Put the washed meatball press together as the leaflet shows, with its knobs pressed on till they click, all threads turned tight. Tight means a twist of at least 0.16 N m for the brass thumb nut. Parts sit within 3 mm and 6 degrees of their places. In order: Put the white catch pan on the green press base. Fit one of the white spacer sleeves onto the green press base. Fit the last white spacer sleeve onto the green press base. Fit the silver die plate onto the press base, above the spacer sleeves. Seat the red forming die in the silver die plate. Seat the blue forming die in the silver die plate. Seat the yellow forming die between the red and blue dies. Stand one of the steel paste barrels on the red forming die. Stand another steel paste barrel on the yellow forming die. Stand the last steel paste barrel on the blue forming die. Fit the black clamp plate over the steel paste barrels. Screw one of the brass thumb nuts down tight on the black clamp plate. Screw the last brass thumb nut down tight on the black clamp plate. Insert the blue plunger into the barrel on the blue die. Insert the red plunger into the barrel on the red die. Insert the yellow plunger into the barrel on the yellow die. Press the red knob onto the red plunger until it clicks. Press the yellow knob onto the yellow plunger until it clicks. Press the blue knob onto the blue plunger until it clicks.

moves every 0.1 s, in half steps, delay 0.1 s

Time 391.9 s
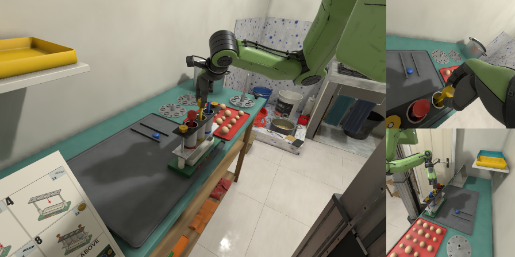C533 R514576409498600499488501599021t515527624i524562625m506563625r490543556e590539402

R500512500500490500500
R500512500500490500500
R500512500500490500500
R500512500500490500500
R500510500500492500500
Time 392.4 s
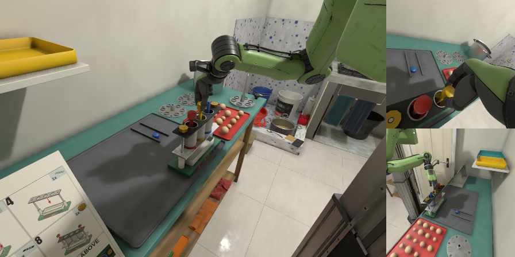C533 R514579409497600498481501598021t515527624i524562625m506563625r490543556e593538402

R499506499500494500500
R499502499500496500500
hold
hold
Rt504526491i497486495m500488495
